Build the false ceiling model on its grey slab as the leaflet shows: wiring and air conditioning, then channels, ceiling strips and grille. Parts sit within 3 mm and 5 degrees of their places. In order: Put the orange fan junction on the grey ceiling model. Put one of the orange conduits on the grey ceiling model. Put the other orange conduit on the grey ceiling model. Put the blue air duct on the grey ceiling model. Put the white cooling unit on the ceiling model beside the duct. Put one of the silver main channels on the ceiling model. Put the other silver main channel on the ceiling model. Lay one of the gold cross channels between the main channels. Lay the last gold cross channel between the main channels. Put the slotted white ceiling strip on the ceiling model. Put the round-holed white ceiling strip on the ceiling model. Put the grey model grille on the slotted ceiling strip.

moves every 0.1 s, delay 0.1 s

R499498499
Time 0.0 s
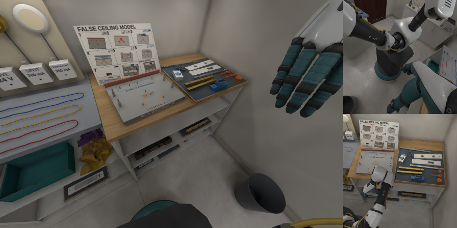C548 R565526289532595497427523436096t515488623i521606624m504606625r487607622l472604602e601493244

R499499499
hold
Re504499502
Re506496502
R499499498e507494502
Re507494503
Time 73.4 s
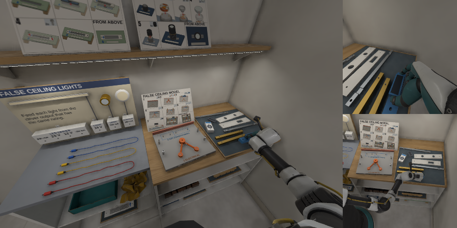C536 R636644384483583553595500531041t515508624i515584625m506544564r490541557l479540552e606599270

R442490512
R441494513
R440497513500499500500r500501499
R440497513
R441498513500499500500
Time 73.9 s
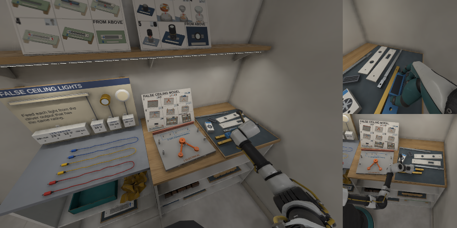C536 R610639390483583553595500532041t515508624i515584625m506545563r490542556l478541551e595611276

R441497513500499500500
R441497513
R441497512500499500500
R441498512
R442497512501499500500
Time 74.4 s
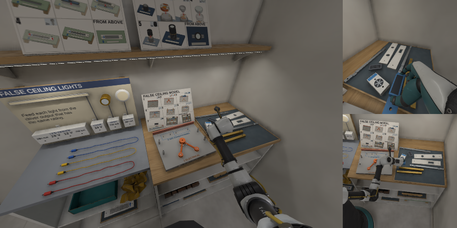C536 R581638397482583552594500533041t515508624i515584625m506545563r490543556l478541551e568623285

R441497513501498500500
R441497513
R441497512
R441497512500499500500
R441497512
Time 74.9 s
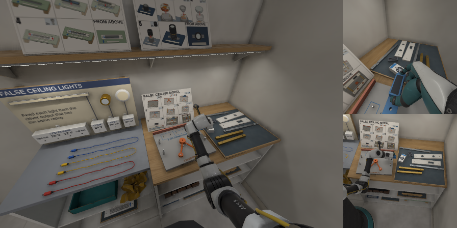C536 R549638404481583552594499535041t515508624i515584625m506545563r490543556l478541551e538622294

R443499512
R450508510
R461517507501499500500
R477522503
R491520500
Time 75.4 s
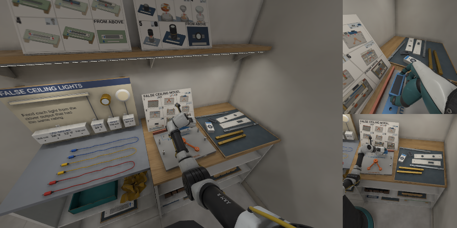C536 R526642410481583552593499536041t515508624i515584625m506545563r490543556l478541551e523617297

R499511499
hold
R500498499
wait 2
R499502498t502515499
R498507498
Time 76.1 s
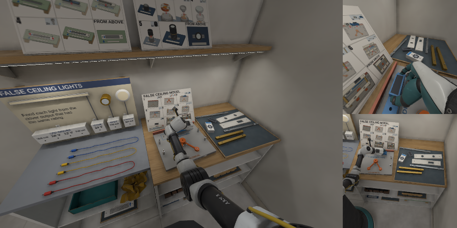C536 R524647410480583552593499537041t515508624i515584625m506545563r490543556l478541551e523618296

R498511497499500501500
R499511498
hold
R499501499
hold
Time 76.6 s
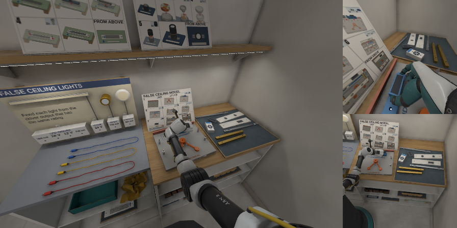C536 R524652410480583552593500537041t516508624i515584625m506545563r490543556l478541551e523618296

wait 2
Rt501508500i500492500
Rt500501500i500500501
R499497499t500498500i500502500
R500495499t500496500i500504500
R500488499t500495500i500504500
R501481498500499500500i500503500
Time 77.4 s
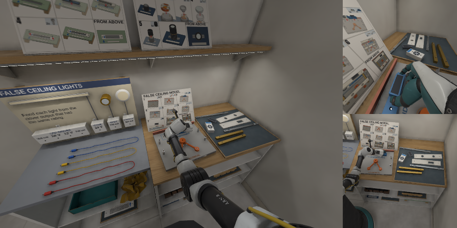C536 R524652410480583552593500537045t515506624i515587626m506545563r490543556l478541551e523618296

R506480494500494499500t500498500m500499505r500500503l500499504
R512485489500488499500m500499506r500499504l500499503
R517492486499483499500m500500507r500498507l501498506
R518496485499481500500m500500506r500499504l500499503
R518498485499480499500m500500505r500501503l500500503
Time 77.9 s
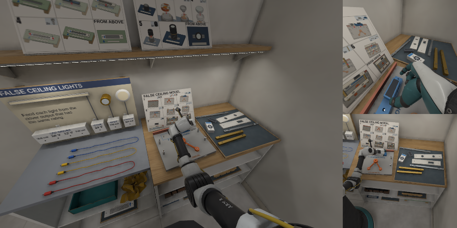C536 R528645407473584548587500549049t515503624i515590626m506544569r490541560l478540554e528622292

R517497485499480499500r500500502l500500502
R517497485499479499500m500500502r500500502
R518497484499479499500l501500502
R518498484499480499500r500500502
R518497485499480499500r500499501l501500501
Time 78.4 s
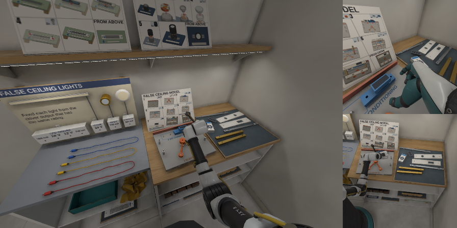C536 R537645398459585533562499578049t515503624i515590626m506544574r490541565l479539559e550628285

R517497485499480499500r500499501
R518497485499480499500
R518498485500480499500
R518497485500480499500
R517498484499479499500
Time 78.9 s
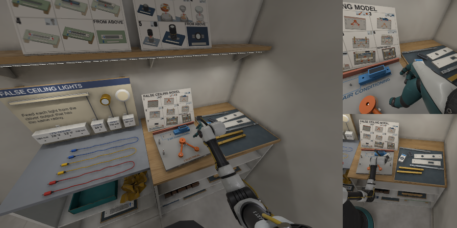C536 R546645391453586517532499595049t515503624i515590626m506544574r490540566l479539559e572624281

R517497485499479499500
R517497485500480499500
R518498485500480499500
R517498485500480499500
R517497485500480499500
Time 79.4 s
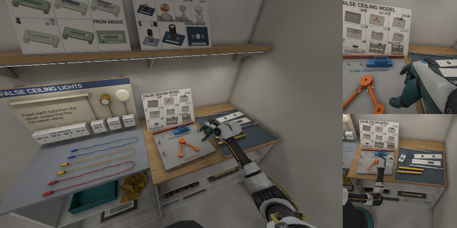C536 R555645383452588499497499600049t515503624i515590626m506544574r490540566l479539559e589614279

R517498484500479499500
R516497485500480499500
R515498486500481499500
R513498487500483499500
R510498489500486499500
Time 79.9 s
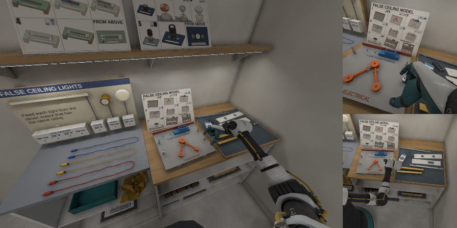C536 R562645376456589485467500594049t515503624i515590626m506544574r490540566l479539559e596606280

R507497492500490500500
R503497495500495500500
hold
R499498499
hold
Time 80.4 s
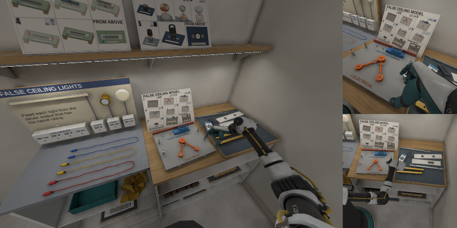C536 R566644373459589479453500588049t515503624i515590626m506544574r490540566l479539559e597604282

hold
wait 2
B500497502
B499492506
B499487511
B499481515
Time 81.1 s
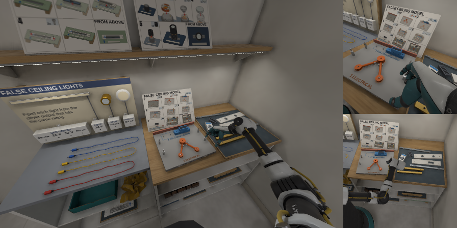C536 R566644373460589479453500589049t515503624i515590626m506544574r490540566l479539559e597604282

B498476519
B498472523
B498467527
B497463530
B497459533
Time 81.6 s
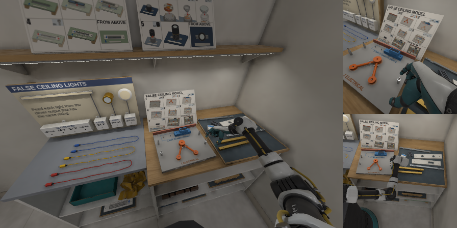C536 R566644373459589479453500589049t515503624i515590626m506544574r490540566l479539559e597604282

B497457535
B498454537
B498453538
B497453538
B497452539
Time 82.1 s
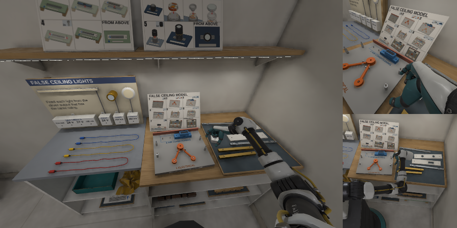C536 R566645373459589479453500589049t515503624i515590626m506544574r490540566l479539559e596604282

B497452539
B497453538
B498454537
B498456535
B497459533
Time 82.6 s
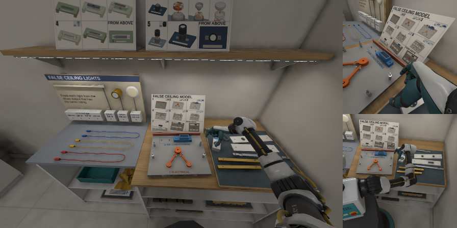C536 R565644373459589479453500589049t515503624i515590626m506544574r490540566l479539559e595604280

B497463530
B498467527
B498472523
B498476519
B499481515
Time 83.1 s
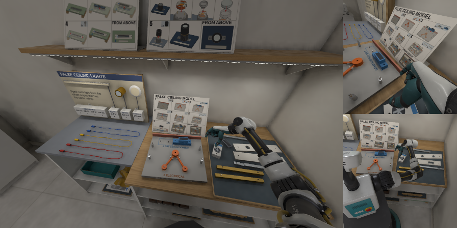C536 R565644373459589479453500589049t515503624i515590626m506544574r490540566l479539559e596604282

B499487511
B499493506
hold
hold
hold
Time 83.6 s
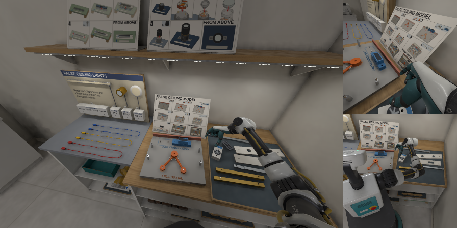C536 R565644373459589479453500589049t515503624i515590626m506544574r490540566l479539559e596604282

hold
R503499498500497500500t500502500i500499500
R504499495500493500500t500505500i500497500
R506499492501488499500i500497500
R509499490501485499500t500504500i500497500
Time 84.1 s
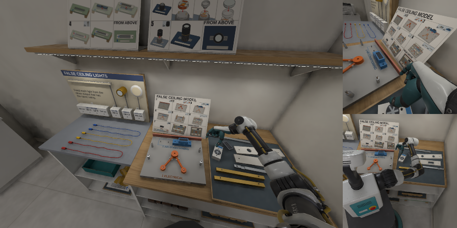C536 R567645372461589476448500586045t515506624i515588626m506544574r490540566l479539559e596604283

R511498489501482499500
R512499488501480499500t500507500i500494500m500500498r500500499l500500499
R512499488501480499500t500502500i500499500m500499500r500500501l500499500
R512499488500480499500t500507500i500493500m500500499r500500499l500500499
R511499489500482499500t500497500i500502500m500500501r500500501l500500501
